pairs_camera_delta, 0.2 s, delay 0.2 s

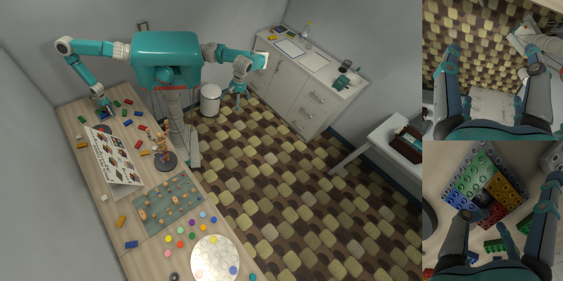R -799 -244 1614, -6 54 84, 78 -51 38, 23, tips 0 -18 123, 95 0 109, 0 19 124, -92 0 112. L 125 -225 1112, -7 54 84, -99 5 -12, 126, tips 0 73 123, 73 0 123, 0 -73 123, -73 0 123. Base. Camera 1321, 7 -54 -84

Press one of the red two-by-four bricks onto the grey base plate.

R: position x=+0 y=+5 z=+5 rotation rx=+0.0 ry=+0.0 rz=+0.0 grip=-23 thumb thumb_x=+0 thumb_y=+8 thumb_z=+0 index index_x=+1 index_y=+0 index_z=-1 middle middle_x=+0 middle_y=-9 middle_z=+0 ring ring_x=-4 ring_y=+0 ring_z=-4 | L: position x=+0 y=+0 z=+0 rotation rx=+0.1 ry=+0.0 rz=+0.0 | base forward=+0 left=+0 turn_left=+0.0
